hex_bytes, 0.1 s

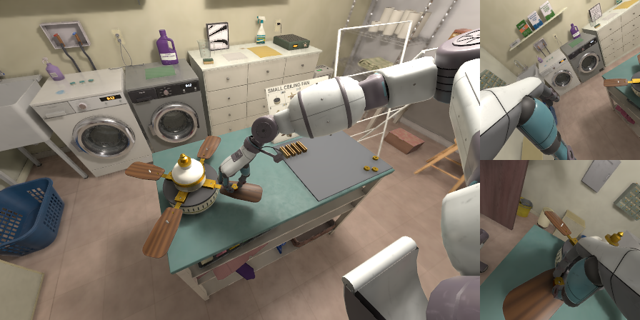R -18 563 410, 1 100 0, -95 1 -31, 13, tips 22 41 153, 34 76 155, 8 74 154. L -591 127 58, 0 100 0, 42 0 -91, 119, tips 21 14 152, 30 -130 154, 6 -130 154. Base. Head -25 46. Camera 685, 0 72 69, 100 0 0

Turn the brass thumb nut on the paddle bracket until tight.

8008008007FD7F88F4FFF800800800800800800800800800800800800800800800000800800800800800800800800800800800800800800
